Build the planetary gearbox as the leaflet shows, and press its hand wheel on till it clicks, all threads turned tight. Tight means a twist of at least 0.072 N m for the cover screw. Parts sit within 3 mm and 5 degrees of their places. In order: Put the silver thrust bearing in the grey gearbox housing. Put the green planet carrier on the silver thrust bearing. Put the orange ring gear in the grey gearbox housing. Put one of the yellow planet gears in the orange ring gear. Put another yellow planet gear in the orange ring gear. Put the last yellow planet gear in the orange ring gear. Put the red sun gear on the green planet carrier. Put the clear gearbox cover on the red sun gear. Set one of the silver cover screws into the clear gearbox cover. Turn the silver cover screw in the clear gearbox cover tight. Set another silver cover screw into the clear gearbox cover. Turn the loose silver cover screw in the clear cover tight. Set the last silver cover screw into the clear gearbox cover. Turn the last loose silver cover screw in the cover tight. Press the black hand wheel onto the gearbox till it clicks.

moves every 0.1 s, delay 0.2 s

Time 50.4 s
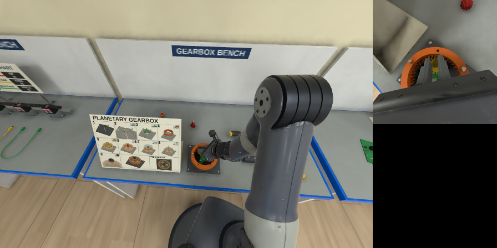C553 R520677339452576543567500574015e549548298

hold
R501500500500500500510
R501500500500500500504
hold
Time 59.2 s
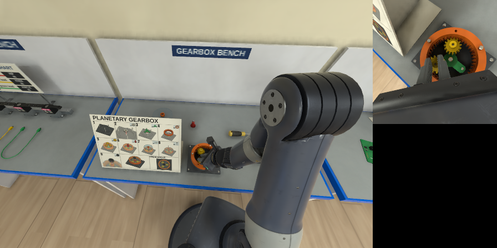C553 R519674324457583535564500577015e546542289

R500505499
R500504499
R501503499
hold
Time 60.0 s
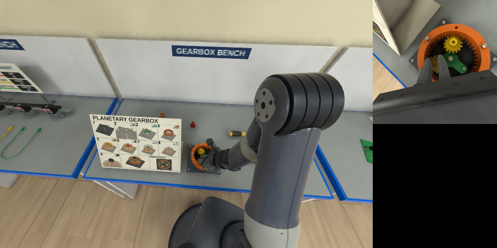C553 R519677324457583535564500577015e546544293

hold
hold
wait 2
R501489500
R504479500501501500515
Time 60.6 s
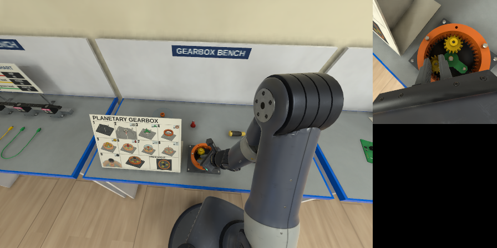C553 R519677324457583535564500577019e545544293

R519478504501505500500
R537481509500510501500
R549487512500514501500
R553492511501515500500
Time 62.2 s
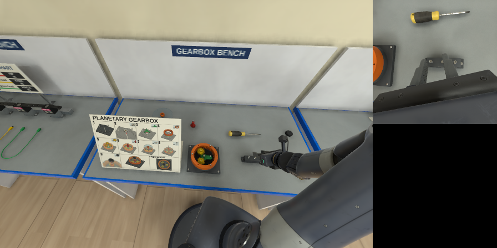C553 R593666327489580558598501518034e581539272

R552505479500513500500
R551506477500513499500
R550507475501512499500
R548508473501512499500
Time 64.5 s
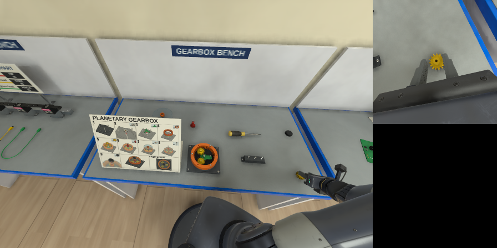C553 R647682308511579560598500481034e612556261

hold
hold
R499499499500500500473
hold
hold
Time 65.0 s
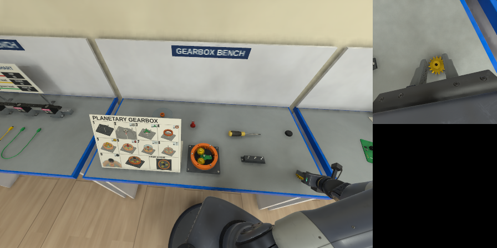C553 R648685309512579561598500481034e614559263

hold
hold
hold
hold
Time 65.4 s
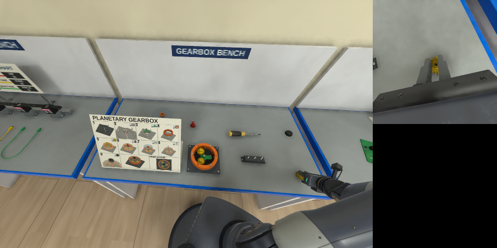C553 R648684309512579560598500481015e614559263

hold
R497490501
R493481504500499500500
R480477511500496500500
R465478518501494500500
R456482522501493500500
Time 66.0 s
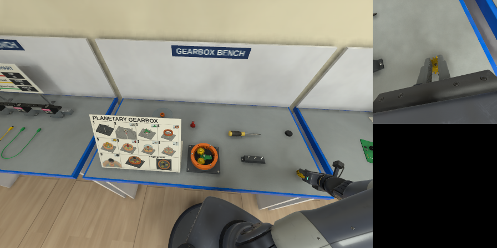C553 R646679311511579561598500483015e611555263

R452487523500492500500
R450491522500491500500
R448492520500491501500
R448493518500490501500
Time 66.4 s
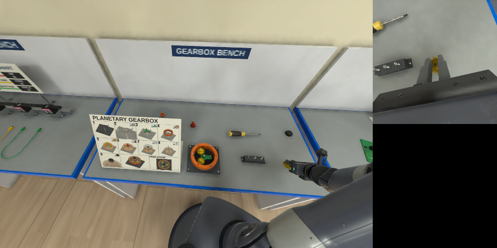C553 R626672320504579561600499494015e600548268

R447493517501490500500
R446494514501490500500
R445494512500489501500
R446493510500489501500
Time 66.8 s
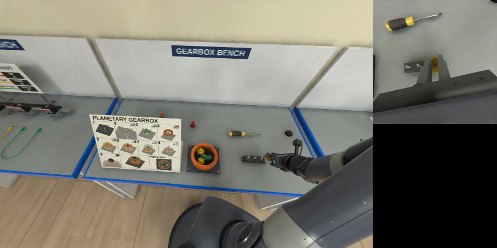C553 R604669328496579562600499508015e589543273

R444494508500489500500
R444494506501488500500
R445494504501488501500
R445494502500488501500
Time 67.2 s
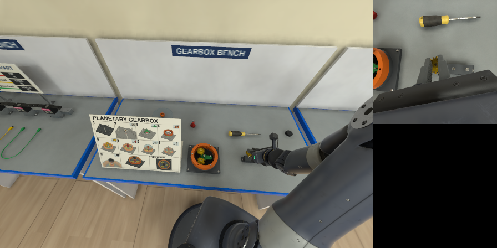C553 R580667333486579560597499524015e577540277

R444495500500487500500
R444495498500487500500
R444496497500487501500
R447500495500488501500
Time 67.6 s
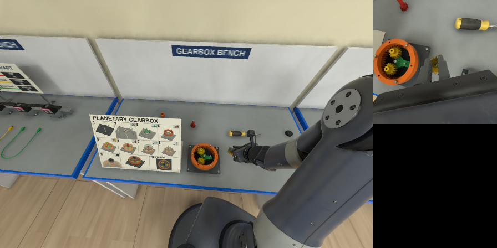C553 R556665334475579556591499542015e565537279

R452504494500489501500
R469509495500492501500
R487513497
R497510499
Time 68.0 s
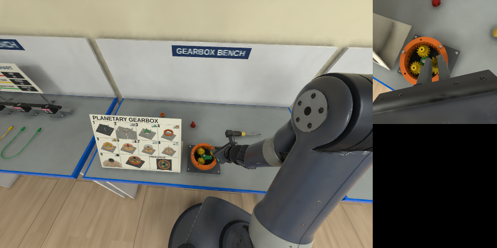C553 R534665332466579551583500556015e554537281

hold
hold
hold
hold
hold
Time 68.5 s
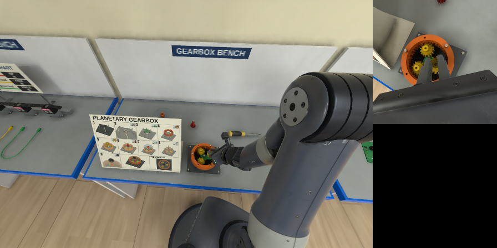C553 R532669331464579550582500558015e552539286

hold
R501499499
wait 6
R501501499
R500503499
R500504499500501500500
R500505499
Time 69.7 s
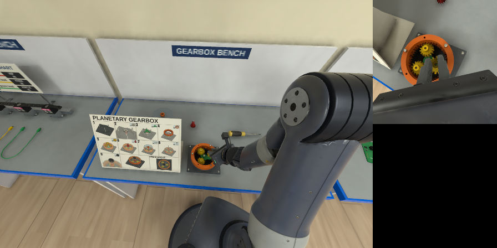C553 R533669331464579550582500558015e553540286

R501505499
R501505500
R500505500
R500505499
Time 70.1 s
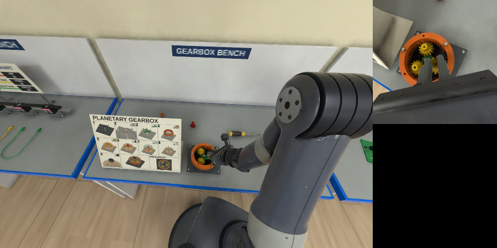C553 R533671331465579550582500557015e553541288

R500505499
R501505499
R501505499
R501504500
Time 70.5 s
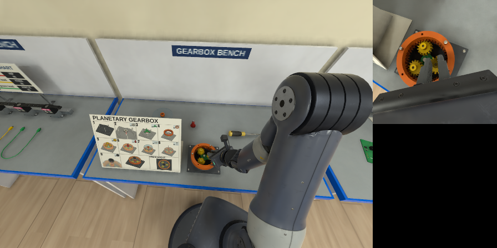C553 R533674331465579551582500557015e553543291

R500504500
R500505500
R501504499
hold
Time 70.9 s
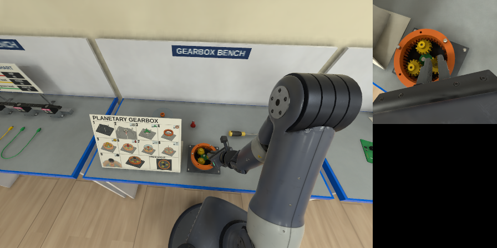C553 R533676331465579551582500557015e553545294

hold
R500501499500500499510
R500501499500500499504
hold
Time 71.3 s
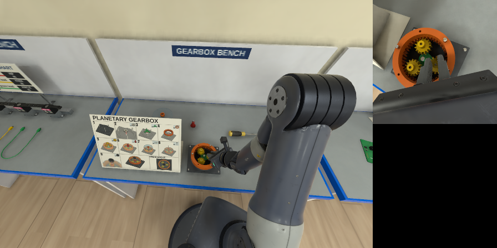C553 R533677331464578551582500557015e553546295

hold
hold
hold
R501490499
R500481502500500500517
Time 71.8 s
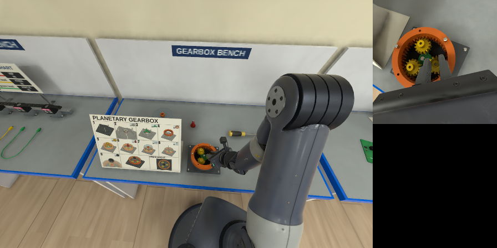C553 R532677331465579551582500557019e553546295

R496477513500499500500
R492479526501497501500
R489486536501495501500
R487493543500495501500
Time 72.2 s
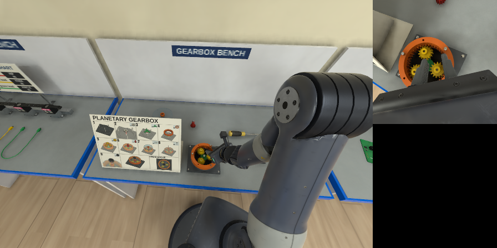C553 R531670336464579550581500558035e552541289

R486498546500495500500
R486500546501495500500
R486502546501495501500
R486504546501495501500
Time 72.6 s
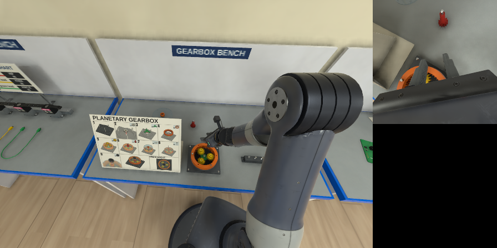C553 R526667355460578548577500564036e549543291

R488506543501496501500
R489507537501497501500
R492506528501497501500
R495504518
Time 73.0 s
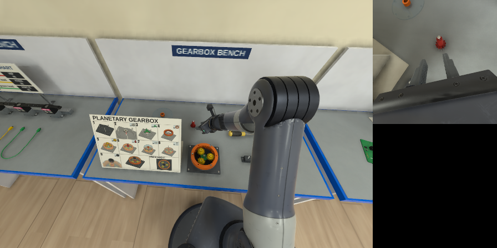C553 R520670374456577546572500569036e548551301

R498501508
R499499502501500500500
hold
hold
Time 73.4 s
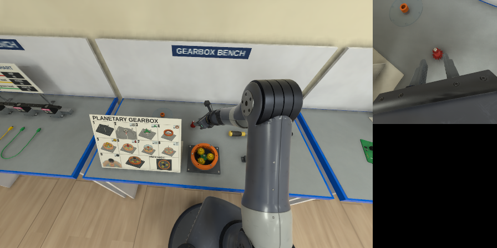C553 R515669382454577545570500572036e544555307

hold
hold
R497506505500498500500
R493513512500496500500
R490517514
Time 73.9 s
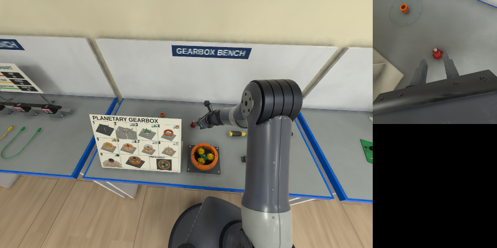C553 R518672382455577545570500571036e547557306

R489517512
R490515508
R494511505
R497505502
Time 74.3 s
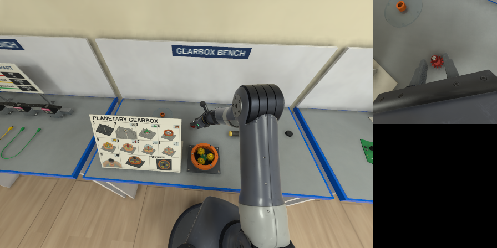C553 R510677388453577543567500574036e542562313

hold
hold
R501499499500500500471
hold
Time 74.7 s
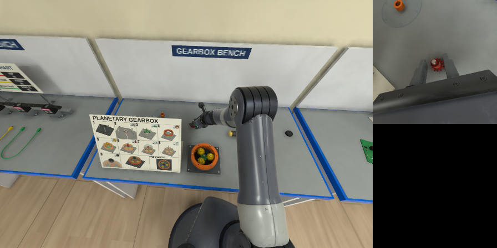C553 R509680389453577543567500574036e541565315

hold
hold
hold
hold
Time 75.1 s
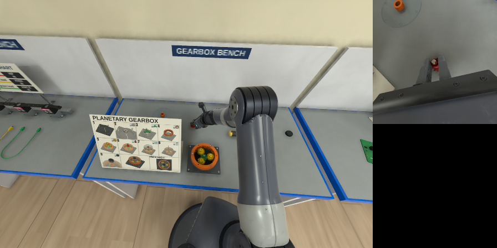C553 R512682389453577544568500573016e543568314

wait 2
R501490496
R502480490
R505474476500501500500
R508474462
R510475453500502500500
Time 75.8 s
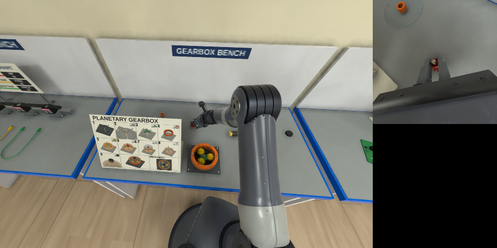C553 R509676387453577543567500574015e541562312

R511478450
R511481448500502500500
R512484448
R512488446500502500500
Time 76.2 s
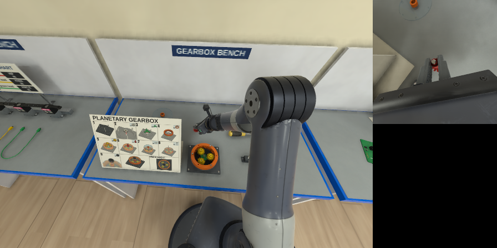C553 R516667369454577545570499571015e546549299

R512493445
R512498447499502500500
R511503452
R508510468500501500500
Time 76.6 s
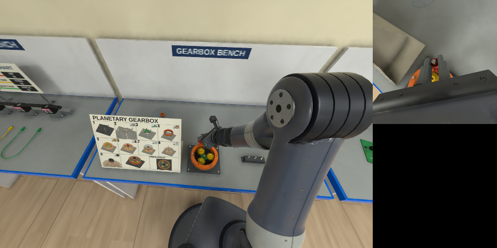C553 R521662346456576547572499569015e548539285

R504515484
R502511495
hold
hold
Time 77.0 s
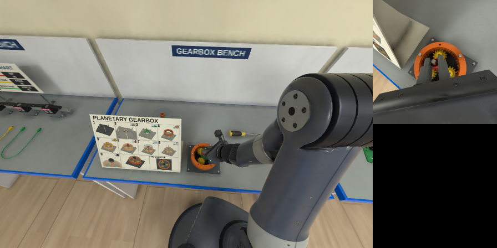C553 R524666332457577547573499568015e549538284

hold
R500500500
R500502500
R501504499500501500500
R501505499
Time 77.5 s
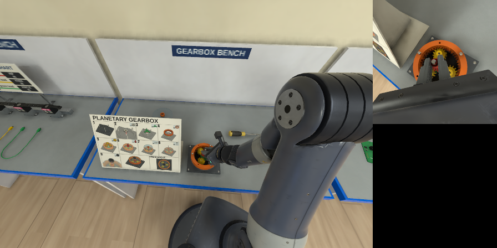C553 R524667331457577547573500568015e550539285

R501505499
R501505499
R500505499
R500505500
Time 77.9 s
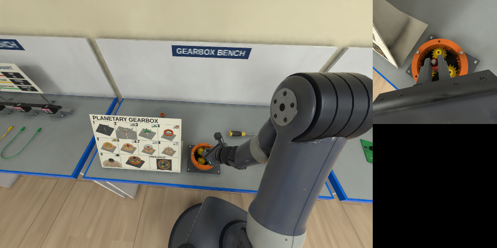C553 R524669331457577548574500567015e549541287

R500505500
R500505500
R500505499
R500505499
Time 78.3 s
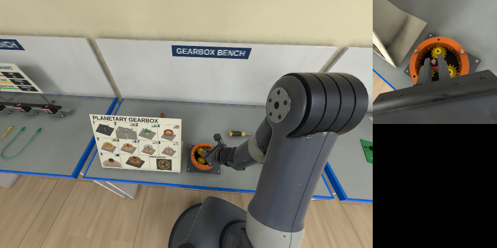C553 R524671331457577547574500567015e549542290

R500505500
R500505500
R500504500
hold
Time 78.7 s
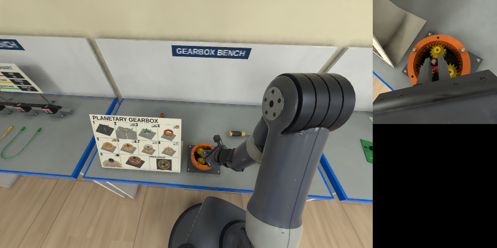C553 R524674331457577548574500567015e549545293

R500500500
hold
hold
hold
hold
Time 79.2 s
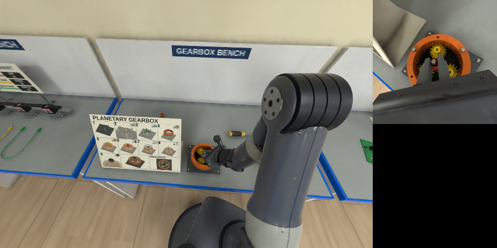C553 R524674331457577548574500567015e549545294

hold
R500500499500500500510
R500500500500500500505
hold
R501499499
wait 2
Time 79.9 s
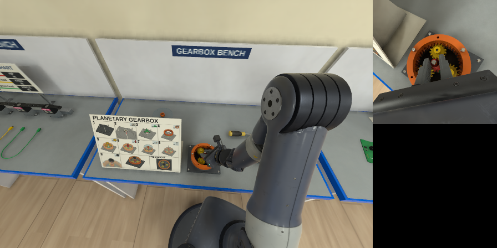C553 R524674331457577547574500567020e549545294

R500498499
R500489499
R499479501500499501528
R494474510501496501500
R486474522502493502500
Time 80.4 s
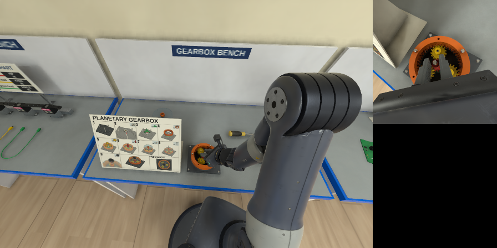C553 R524671331457577547574500568021e549543291

R477483534502489503500
R472494541502486504500
R470501545503485505500
R470503544503486505500
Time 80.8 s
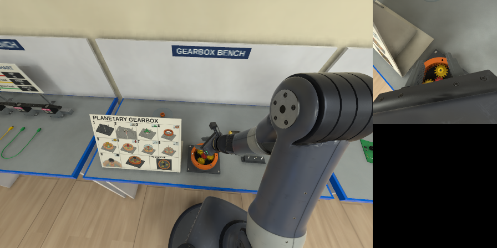C553 R516663343448574543564500576048e548539286

R470504545503486505500
R471504543503486505500
R470506544503487505500
R470507543503488505500
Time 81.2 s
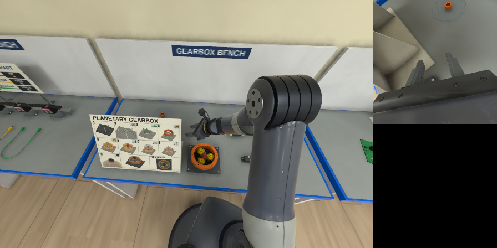C553 R504664363435569533546501589048e545549299

R470508543503489504500
R470509542502490504500
R469511542501492503500
R470512541501495502500
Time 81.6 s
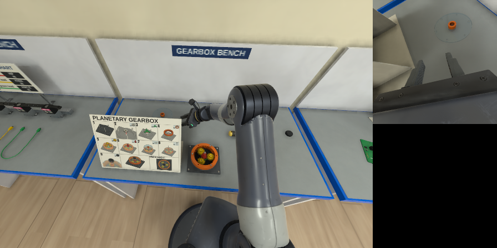C553 R490668382426564523530500595048e541564312

R471512540501497502500
R474512537501498501500
R480510528
R486506518501500501500
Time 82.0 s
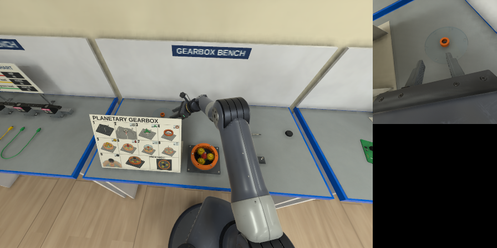C553 R475672400423562516521501598048e533582322

R493502509
hold
hold
hold
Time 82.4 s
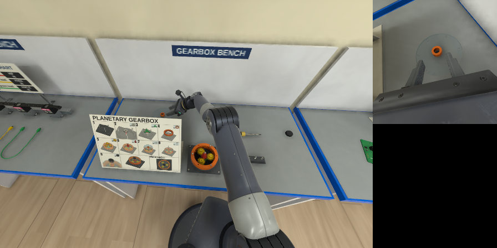C553 R469674407423562516520500598048e530595326

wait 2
R495503500500501500500
R488508502500502500500
R481513505501504500500
R479514506501505500500
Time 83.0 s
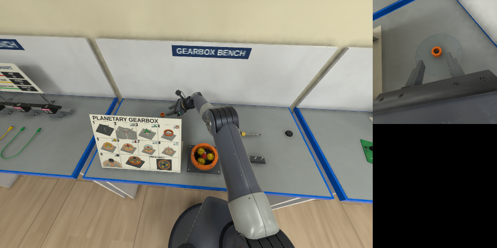C553 R469675407423561516521500598048e529596326

R481513504
R486510503500502500500
R490508503
R492506501
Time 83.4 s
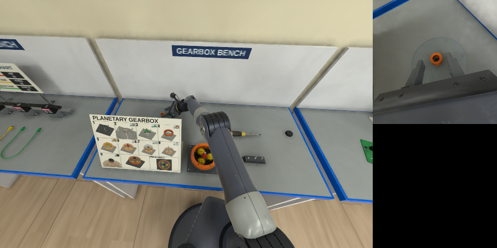C553 R460681409424562520526500597048e524604326

hold
hold
R501499499500501500470
hold
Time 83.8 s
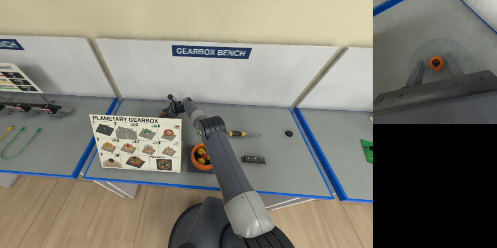C553 R457684410424562521527500596048e523609326

hold
hold
hold
hold
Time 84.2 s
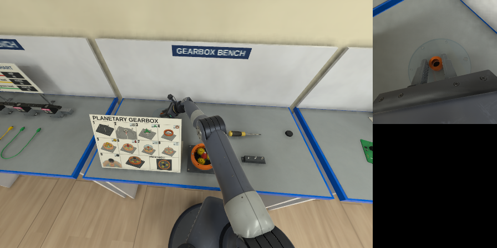C553 R457684411424562522528500596030e523608326

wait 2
R502489497
R506480494
R516475485501501500500
R526477474500502500500
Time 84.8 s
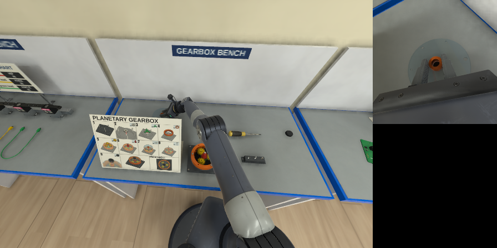C553 R457683410424562522528500596029e523606326

R533478466500502500500
R536483463500502500500
R537486463500503500500
R537487462499503500500
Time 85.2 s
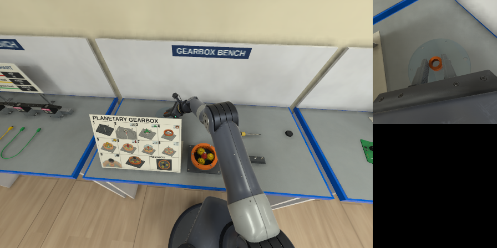C553 R467674401425561524530499595029e527584322

R537488462499503500500
R538488462500503500500
R538488462500504500500
R537487463500504500500
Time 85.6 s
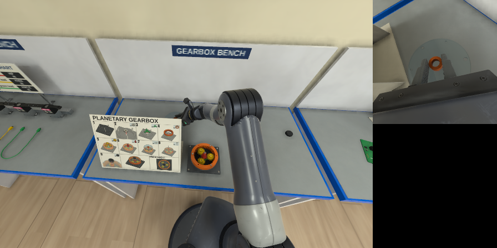C553 R483668385426561528535500594029e535567315

R537488462500504500500
R536488461500504500500
R534489459500504500500
R532490457499504500500
